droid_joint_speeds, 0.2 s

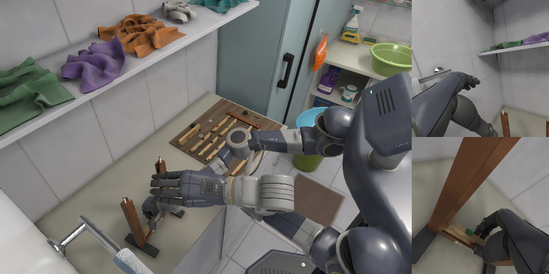R joints -6 76 -101 37 50 -60 80, 681 -8 859, 2 -1 -100, 95 -32 2, 10, tips 15 32 124, 24 57 125, 6 57 125, -10 43 56, -22 42 51. L joints -38 77 24 117 -33 -104 2, 511 125 1321, 62 -34 -71, -78 -34 -52, 96, tips 15 12 123, 21 -106 124, 4 -106 125, -13 -107 122, -28 -104 102. Torso joints 604. Base. Camera 379 486 1852, 13 -70 -70, -98 -18 0

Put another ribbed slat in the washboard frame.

[0.01, 0.01, 0.01, 0.00, 0.00, -0.01, -0.01, 1.00, -0.006, -0.043, 0.013, 0.005, 0.017, 0.007, -0.003, 0.018, 0.007, 0.000, 0.000, 0.000, 0.000, 0.000, 0.000, 0.00, 0.00, 0.00, 0.00, 0.00, 0.00, 0.00, 0.00, 0.000, 0.000, 0.000, 0.000, 0.000, 0.000, 0.000, 0.000, 0.000, 0.000, 0.000, 0.000, 0.000, 0.000, 0.000, 0.000, 0.000, 0.000, 0.00]
